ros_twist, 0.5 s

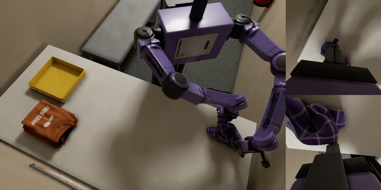R 430 124 82, 0 0 -100, -29 -96 0, 2. L 622 155 94, 0 -1 -100, -17 -99 1, 6. Base. Camera 737 -414 1093, -47 12 -87, 21 98 2

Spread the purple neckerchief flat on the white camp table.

right_twist: {linear: {x: -0.003, y: -0.082, z: 0.099}, angular: {x: 0.00, y: 0.00, z: 0.55}}
right_gripper: {position: 0.004}
left_twist: {linear: {x: -0.006, y: -0.032, z: 0.091}, angular: {x: 0.00, y: 0.00, z: 0.46}}
left_gripper: {position: 0.007}
cmd_vel: {linear: {x: 0.000, y: 0.000}, angular: {z: 0.000}}
